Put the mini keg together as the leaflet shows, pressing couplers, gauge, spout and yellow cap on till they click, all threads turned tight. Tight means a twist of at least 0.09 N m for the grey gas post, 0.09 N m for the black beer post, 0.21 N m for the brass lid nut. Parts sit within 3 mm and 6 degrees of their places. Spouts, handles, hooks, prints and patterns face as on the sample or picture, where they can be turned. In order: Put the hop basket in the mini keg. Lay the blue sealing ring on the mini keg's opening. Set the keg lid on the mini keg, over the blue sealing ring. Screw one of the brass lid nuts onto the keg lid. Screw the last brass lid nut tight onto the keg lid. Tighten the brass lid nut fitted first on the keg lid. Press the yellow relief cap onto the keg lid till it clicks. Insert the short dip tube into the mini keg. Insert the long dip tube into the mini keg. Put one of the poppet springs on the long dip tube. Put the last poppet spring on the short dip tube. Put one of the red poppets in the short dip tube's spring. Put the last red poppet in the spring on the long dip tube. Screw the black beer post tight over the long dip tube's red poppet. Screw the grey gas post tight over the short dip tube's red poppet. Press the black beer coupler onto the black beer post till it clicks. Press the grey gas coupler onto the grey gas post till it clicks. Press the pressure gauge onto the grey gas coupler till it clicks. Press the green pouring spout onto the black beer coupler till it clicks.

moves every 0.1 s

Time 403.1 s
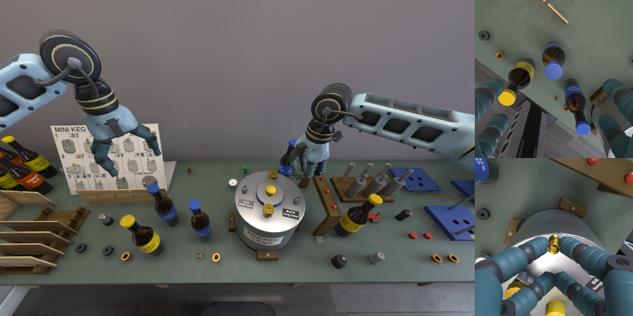C545 R553596334499600499546500411006t519489631i519511631m481507631r481495631e612542286 L440573329500600500575500566086t519551631i519449631m481449631r481551631e389544276 E500545

R497500475501451499500e507500493
R497500475501451499500e506498493
R497500475501452499500
R497500476501452500500
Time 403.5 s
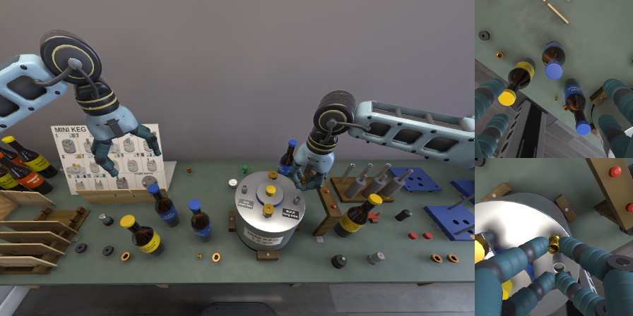C545 R552597327501600501584500445006t519489631i519511631m481507631r481495631e614542283 L440573329500600500575500566086t519551631i519449631m481449631r481551631e389544276 E500545

R497500476501452500500
R497500476501451500500
R497501476501453500500
R498506479500460500500
